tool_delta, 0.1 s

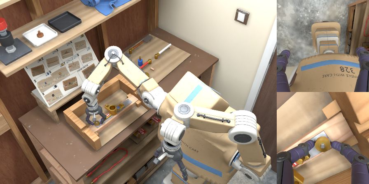R -300 1377 1029, 1 100 0, -99 0 -12, 32, tips 0 -24 146, 0 24 146. L 80 1051 569, 0 100 0, -71 0 71, 126, tips 0 75 146, 0 -74 147. Base. Camera 1446, -3 74 68, 100 4 0

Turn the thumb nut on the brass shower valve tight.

R500500501500500500494t500505500i500498500 L500500500 B500500500
